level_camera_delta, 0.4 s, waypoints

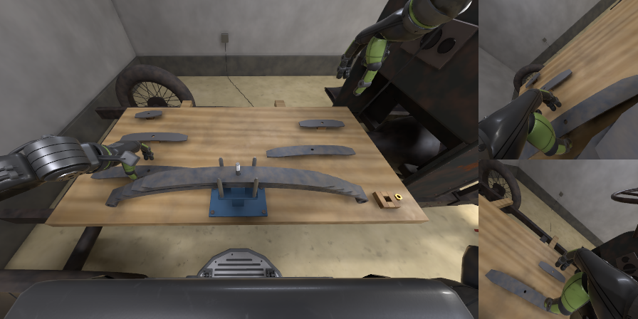R 269 186 386, 0 100 0, -2 0 100, 64, tips 15 7 124, 23 86 126, 6 86 125, -10 40 66, -21 39 59. L -298 409 287, 0 100 5, 0 5 -100, 64, tips 15 -7 124, 24 -87 125, 6 -87 125, -10 -40 66, -22 -39 59. Base. Head 0 52. Camera 467, 0 79 61, 100 0 0

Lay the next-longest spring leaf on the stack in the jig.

R498500500500500500501t500500500i500500500m500500500r500500500l500500500 L500502502500500500498t500497500i500503500m500503500r500500500l501500499 B500500500
